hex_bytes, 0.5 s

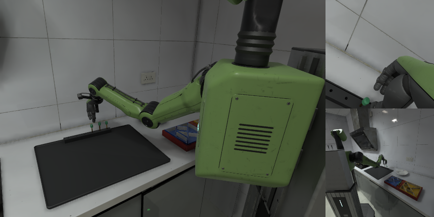R -338 445 954, 0 100 0, -51 0 86, 22, tips 15 28 125, 24 65 125, 6 66 125, -10 40 66. Base. Camera 550, 2 36 93, 100 -6 0

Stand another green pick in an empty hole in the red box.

7E980F8077FB7EE825C40800800800800800800800800800800800800800800864
